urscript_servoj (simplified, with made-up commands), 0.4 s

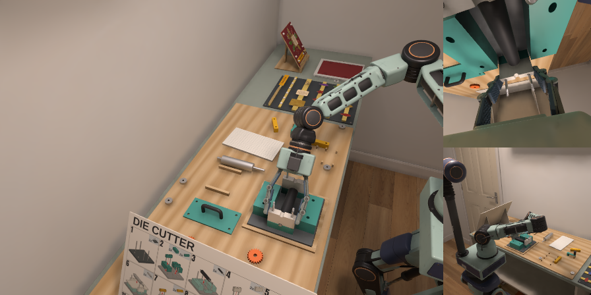R joints 65 75 77 118 -46 45 -60, 447 114 920, -1 64 -77, -100 -2 -1, 79. Torso joints 376. Base. Camera 338 681 1657, 35 -67 -65, -90 -43 -4
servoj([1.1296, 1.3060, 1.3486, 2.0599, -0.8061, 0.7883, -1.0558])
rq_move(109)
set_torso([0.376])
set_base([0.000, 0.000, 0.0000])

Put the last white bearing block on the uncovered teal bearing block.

servoj([1.1293, 1.3066, 1.3471, 2.0584, -0.8070, 0.7883, -1.0574])
rq_move(85)
set_base([0.000, 0.000, 0.0001])
